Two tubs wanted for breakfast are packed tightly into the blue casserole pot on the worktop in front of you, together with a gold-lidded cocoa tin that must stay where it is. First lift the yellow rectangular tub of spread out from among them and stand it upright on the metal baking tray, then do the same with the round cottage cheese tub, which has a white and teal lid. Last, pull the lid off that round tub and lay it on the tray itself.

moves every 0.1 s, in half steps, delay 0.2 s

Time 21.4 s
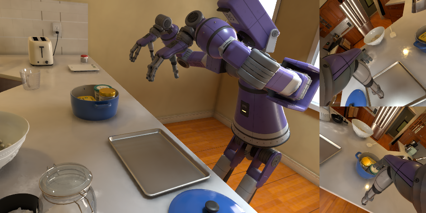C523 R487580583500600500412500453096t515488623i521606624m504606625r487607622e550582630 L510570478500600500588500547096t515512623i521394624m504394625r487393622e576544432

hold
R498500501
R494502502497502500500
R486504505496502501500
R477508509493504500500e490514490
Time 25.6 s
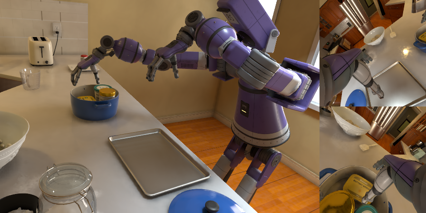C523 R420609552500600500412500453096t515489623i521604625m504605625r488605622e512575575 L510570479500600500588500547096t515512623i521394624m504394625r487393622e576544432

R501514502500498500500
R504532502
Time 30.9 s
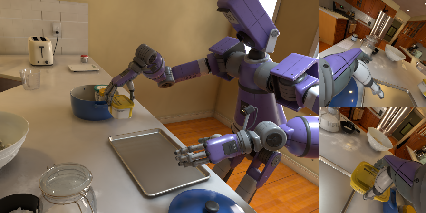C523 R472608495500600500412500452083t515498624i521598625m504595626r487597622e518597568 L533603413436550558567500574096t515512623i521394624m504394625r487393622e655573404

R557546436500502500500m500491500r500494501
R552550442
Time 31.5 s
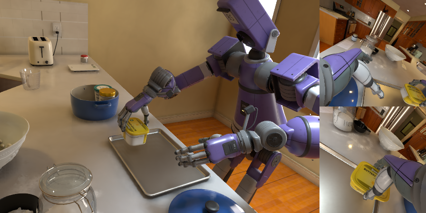C523 R488626477500600500412500453083t515498624i521598625m504595626r487597622e524608556 L533603413436550558567500574096t515512623i521394624m504394625r487393622e655573404

R502512499
hold
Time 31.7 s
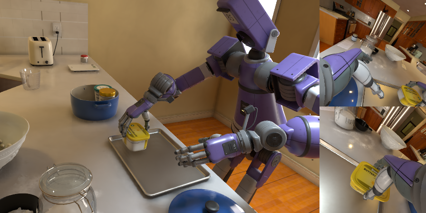C523 R489631476500600500412500453083t515498624i521598625m504595626r487597622e525610556 L533603413436550558567500574096t515512623i521394624m504394625r487393622e655573404

hold
hold
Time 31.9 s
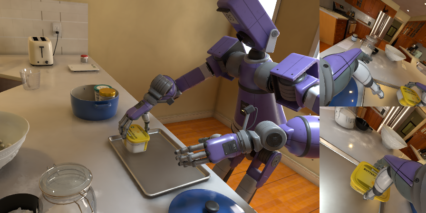C523 R489632476500600500412500453083t515498624i521598625m504595626r487597622e526611556 L533603413436550558567500574096t515512623i521394624m504394625r487393622e655573404

R501506502
R501518502
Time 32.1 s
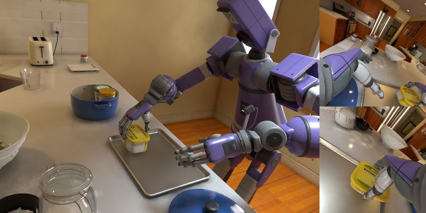C523 R489632476500600500412500452083t515498624i521598625m504595626r487597622e526611556 L533603413436550558567500574096t515512623i521394624m504394625r487393622e655573404

R500520500
R498516501
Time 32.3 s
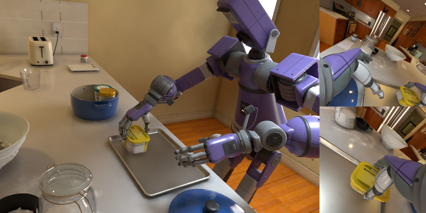C523 R489633476500600500412500452083t515498624i521598625m504595626r487597622e526611557 L533603413436550558567500574096t515512623i521394624m504394625r487393622e655573404

R500508500
hold
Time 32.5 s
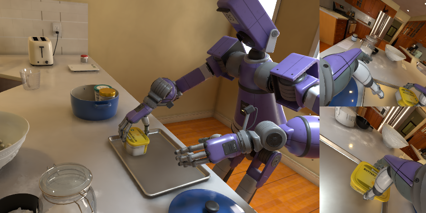C523 R489636476500600500412500453083t515498624i521598625m504595626r487597622e527612557 L533603413436550558567500574096t515512623i521394624m504394625r487393622e655573404

hold
R501504502t500530500i500481502
Rt500527501i500486502m500494500r501495500
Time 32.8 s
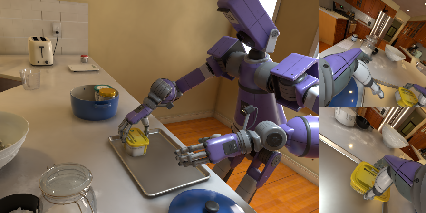C523 R489636476500600500412500453083t515498624i521598625m504595626r487597622e527613557 L533603413436550558567500574096t515512623i521394624m504394625r487393622e655573404

Rt500506502i500503498m500506497r501502499
Rt501483495i500521489m500520492r500514495
Rt505469485i500526486m500530486r500526488
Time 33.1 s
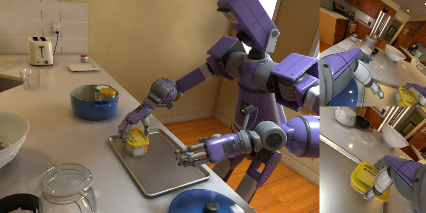C523 R489636476500600500412500452084t515498625i521599625m504596625r487598621e527613557 L533603413436550558567500574096t515512623i521394624m504394625r487393622e655573404

Rt499470484i500524486m500527486r500528485
Rt499483487i500513491
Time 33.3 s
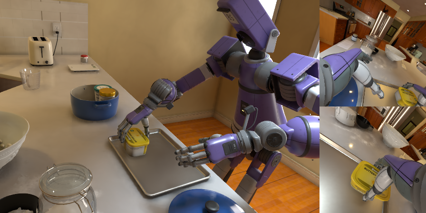C523 R489637476500600500412500453096t516489623i521612619m504609620r488607618e527613557 L533603413436550558567500574096t515512623i521394624m504394625r487393622e655574404

Rt498494494r500508494
Rt499497497
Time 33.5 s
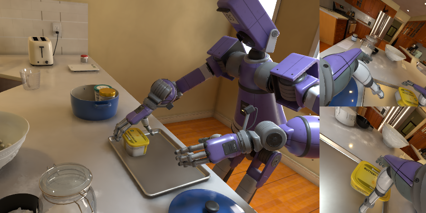C523 R489637476500600500412500452096t516468611i521627610m504627611r488626608e527613557 L533603413436550558567500574096t515512623i521394624m504394625r487393622e655574404

R499496498t499503503i500496504m500497503r500497503e495492504 L500500500
R499478498t500510508i500490508m500491507r500491508
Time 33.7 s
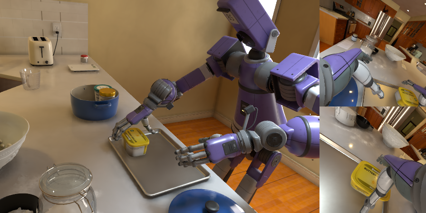C523 R489637476500600500412500452096t516465608i521630607m504630608r488630605e527613557 L533603413436550558567500574096t515512623i521394624m504394625r487393622e655573404

R498458501t500512509i500486510m500488510r500488510
R496440508t500510506i500486509m500488509r500487509
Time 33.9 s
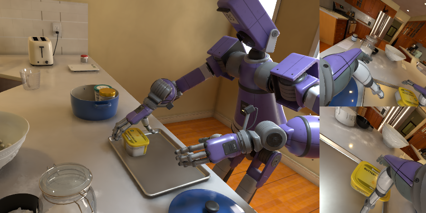C523 R489636476500600500412500452096t515466609i521628610m504628610r488628607e527612558 L533603413436550558567500574096t515512623i521394624m504394625r487393622e655573404

R490432520500504500500t500506504i500489507m500488508r500489507
R476436545500508500500t500504502i500496503m500494504r500494503
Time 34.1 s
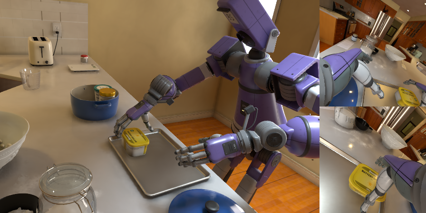C523 R489631476500600500412500453096t515475616i521618616m504620617r488620614e526610557 L533603413436550558567500574096t515512623i521394624m504394625r487393622e655573404

R464450569500512500500t500503502i500497502m500496502r500497502
R455458585500514500500t500504502
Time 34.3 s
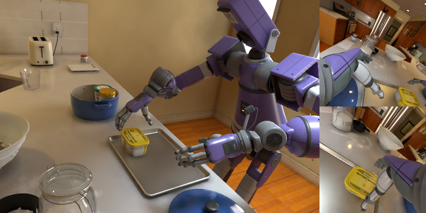C523 R487623479500600500411500454096t515479618i521611621m504613622r488613618e524608557 L533603413436550558567500574096t515512623i521394624m504394625r487393622e655573404

R454460586501514502500t500501501i500497502m500497501r500499501
R456464582501514502500t500507501i500492503m500495501
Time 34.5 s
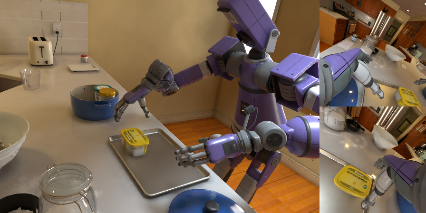C523 R483618488499600500409499459096t515481619i521610622m504611623r488612619e522606561 L533603413436550558567500574096t515512623i521394624m504394625r487393622e655573404

R454462586500516503500t500501500i500500499m501500500e493476558
R455468587498516501500i500503499m500502500e495476558
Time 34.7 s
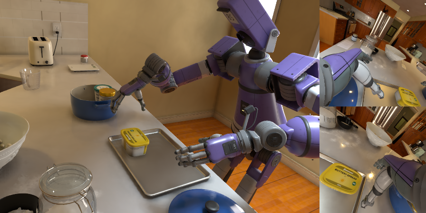C523 R478614497499600500407499463096t515482620i521609623m504609623r488611619e521604567 L533603413436550558567500574096t515512623i521394624m504394625r487393622e655573404

R455474587500516500500t500498500i500505498
R452482590501516502500
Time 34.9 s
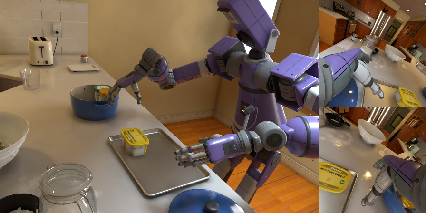C523 R473610506498600500405498469096t515485621i521607623m504609623r488611620e520601573 L533603413436550558567500574096t515512623i521394624m504394625r487393622e655573404

R452488590501516502500
R452494590501516502500
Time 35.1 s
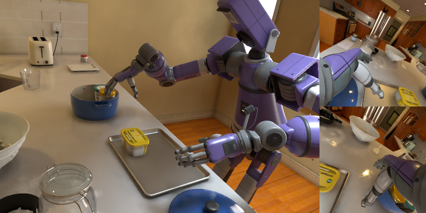C523 R468607516498600500403498475096t515484621i521610622m504610624r488611620e520599579 L533603413436550558567500574096t515512623i521394624m504394625r487393622e655573404

R452498590500516503500
R450498591500516503500
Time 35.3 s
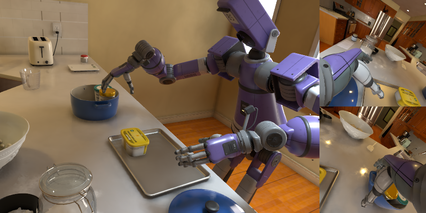C523 R462606526497600500402497481096t515484621i521610622m504610624r488611620e521598585 L533603413436550558567500574096t515512623i521394624m504394625r487393622e655573404

R451498593500516500500
R452498590500516500500
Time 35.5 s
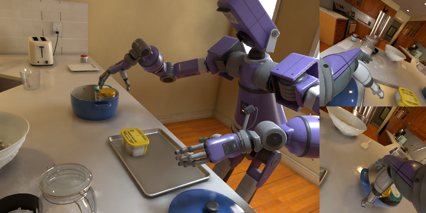C523 R457606536496600500401496487096t515484621i521610622m504610624r488611620e522596590 L533603413436550558567500574096t515512623i521394624m504394625r487393622e655573404

R453498589500516503500
R453498589500516503500
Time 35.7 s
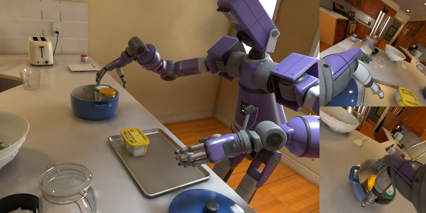C523 R451606546497600500400497493096t515484621i521610622m504610624r488611620e523595594 L533603413436550558567500574096t515512623i521394624m504394625r487393622e655573404

R455498587501516502500e506480525
R457500581501514502500
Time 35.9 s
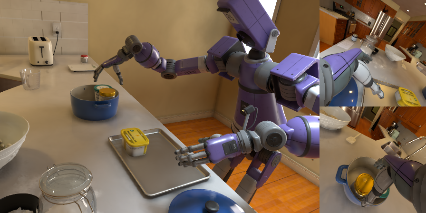C523 R446605556496600500400496499096t515484621i521610622m504610624r488611620e524593598 L533603413436550558567500574096t515512623i521394624m504394625r487393622e655573404

R462502567500512503500
R476516545500508503500
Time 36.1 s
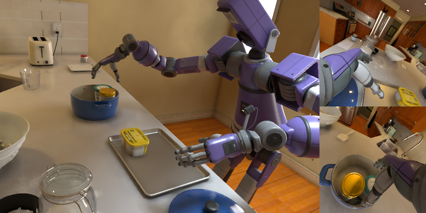C523 R441605565496600500400496505096t515484621i521610622m504610624r488611620e524591600 L533603413436550558567500574096t515512623i521394624m504394625r487393622e655573404

R488526524501504502500
R494518509
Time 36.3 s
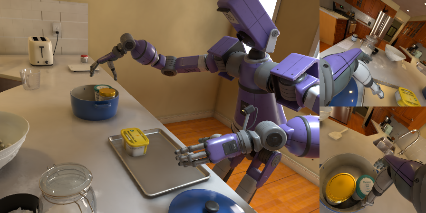C523 R437606572495600500401495509096t515484621i521610622m504610624r488611620e525590601 L533603413436550558567500574096t515512623i521394624m504394625r487393622e655573404

hold
R500502500
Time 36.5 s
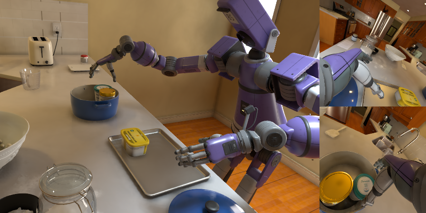C523 R436609574495600500401495510096t515484621i521610622m504610624r488611620e525590602 L533603413436550558567500574096t515512623i521394624m504394625r487393622e655573404

hold
R500502500
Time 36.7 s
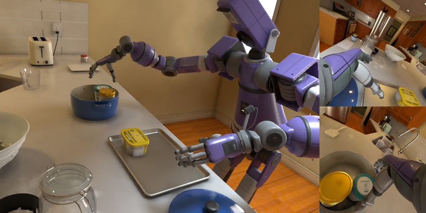C523 R436609574495600500401495510096t515484621i521610622m504610624r488611620e525591602 L533603413436550558567500574096t515512623i521394624m504394625r487393622e655573404

R500516500500502500500
R498532501
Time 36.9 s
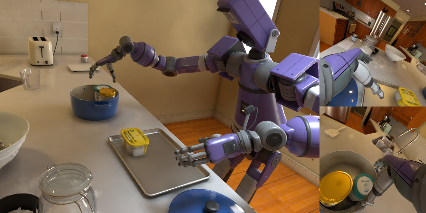C523 R436609574495600500401495510096t515484621i521610622m504610624r488611620e525591602 L533603413436550558567500574096t515512623i521394624m504394625r487393622e655573404

R498540501500502500500
R500538500
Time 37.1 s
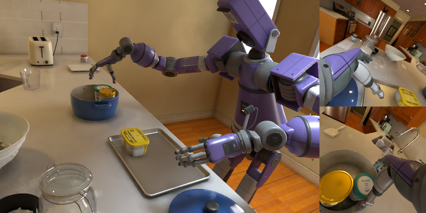C523 R436612574495600501401495510096t515484621i521610622m504610624r488611620e526591602 L533603413436550558567500574096t515512623i521394624m504394625r487393622e655573404

R500534497
R500528500
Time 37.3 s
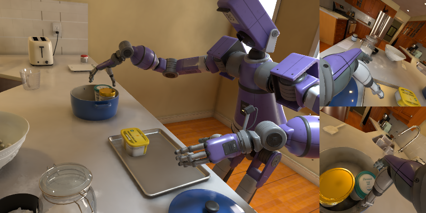C523 R436616574495600501401495511096t515484621i521610622m504610624r488611620e527593602 L533603413436550558567500574096t515512623i521394624m504394625r487393622e655573404

R500524500
R500520500
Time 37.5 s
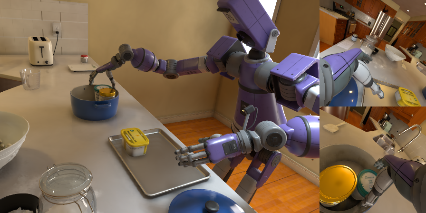C523 R436620574495600501401495511096t515484621i521610622m504610624r488611620e527594603 L533603413436550558567500574096t515512623i521394624m504394625r487393622e655573404

R500512500
hold
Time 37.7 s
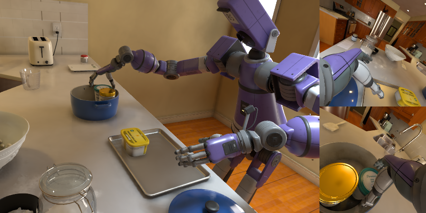C523 R436622574495600501401495511096t515484621i521610622m504610624r488611620e528595603 L533603413436550558567500574096t515512623i521394624m504394625r487393622e655573404

hold
Rt500504503i500495503m500494502r500494502
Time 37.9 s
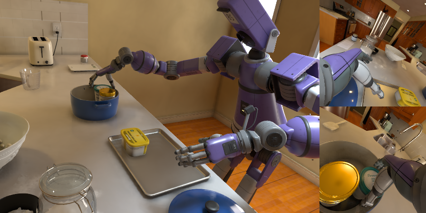C523 R436623574495600501401495511096t515484621i521610622m504610624r488611620e528596603 L533603413436550558567500574096t515512623i521394624m504394625r487393622e655573404

Rt500510504i500490504m500488502r500488502
Rt500511503i500487503m500488501r500489502
Rt501500500i500488501m500489500r500490500
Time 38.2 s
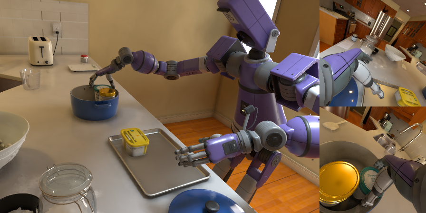C523 R436623574495600501401495511096t515484621i521609622m504609624r488609620e528596603 L533603413436550558567500574096t515512623i521394624m504394625r487393622e655573404

Rt500499500i500502500m501500500r500496500
Rt500513503i500499501m500498500
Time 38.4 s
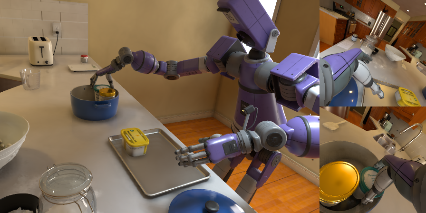C523 R436623574495600501401495511096t515489623i521602626m504600625r488600622e528596603 L533603413436550558567500574096t515512623i521394624m504394625r487393622e655573404

Rt500530505i500491503m500495501
Rt501538503i499480503m500491500
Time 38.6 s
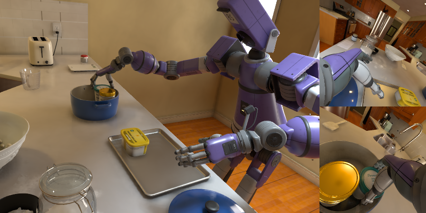C523 R436623574495600501401495511096t515486622i521599625m504598625r488596621e528596603 L533603413436550558567500574096t515512623i521394624m504394625r487393622e655573404

Ri499480504m500490500
Rt501536502i499476502m500485499r500497500
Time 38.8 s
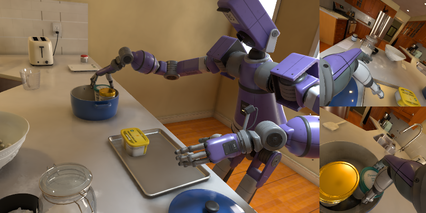C523 R436623574495600501401495511095t515490624i521602625m504599625r488596622e528596603 L533603413436550558567500574096t515512623i521394624m504394625r487393622e655573404

Rt500534503i500475503m500484500
Ri500475502m500483499
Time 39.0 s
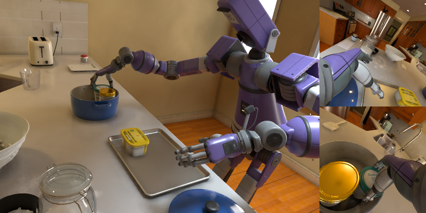C523 R436623574495600501401495511092t515494624i521602625m504600625r488596622e528596603 L533603413436550558567500574096t515512623i521394624m504394625r487393622e655573404

R500502500m500484500r500495500
R500502500t502538503i499479502m500485500
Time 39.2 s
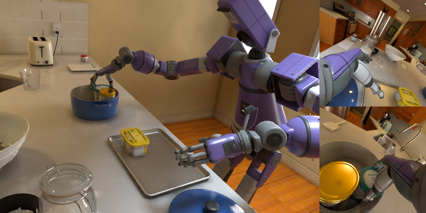C523 R436623574495600501401495511092t515493624i521600626m504599625r488595621e528596603 L533603413436550558567500574096t515512623i521394624m504394625r487393622e655573404

R500498500
R498492501
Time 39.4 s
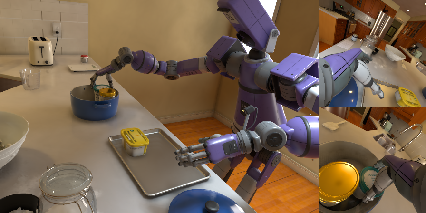C523 R436623574495600501401495511093t514491624i521599626m504599625r488594621e528596603 L533603413436550558567500574096t515512623i521394624m504394625r487393622e655573404

R498486501
R497478500
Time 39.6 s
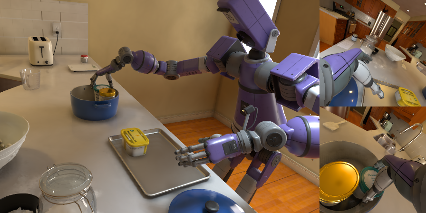C523 R436623574495600501401495511092t515491624i521599626m504599625r488594621e528596603 L533603413436550558567500574096t515512623i521394624m504394625r487393622e655573404

R494470499
R494468499
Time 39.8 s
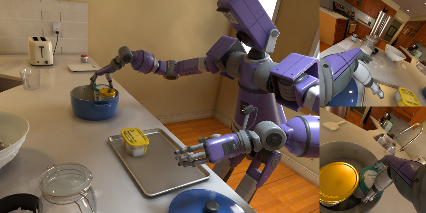C523 R436622574495600501401495511092t516491624i521599626m504598625r487593621e528596603 L533603413436550558567500574096t515512623i521394624m504394625r487393622e655573404

R494470499t500537503
R497476500
